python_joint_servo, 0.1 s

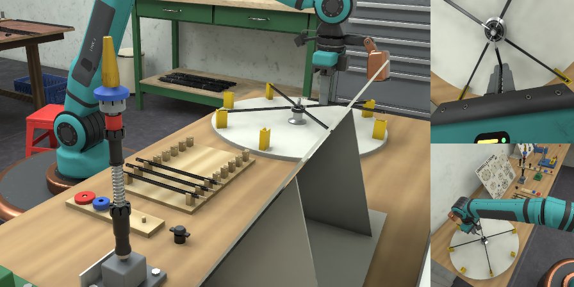R joints -24 18 89 0 72 7, 763 305 77, 0 0 -100, -29 96 0, 4. Camera 1351 -613 403, -67 63 -39, 68 73 2
arm.servo_j([-0.411, 0.310, 1.562, -0.004, 1.264, 0.124])
arm.gripper.move(0.004)

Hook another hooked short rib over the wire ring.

arm.servo_j([-0.411, 0.317, 1.582, -0.004, 1.236, 0.123])
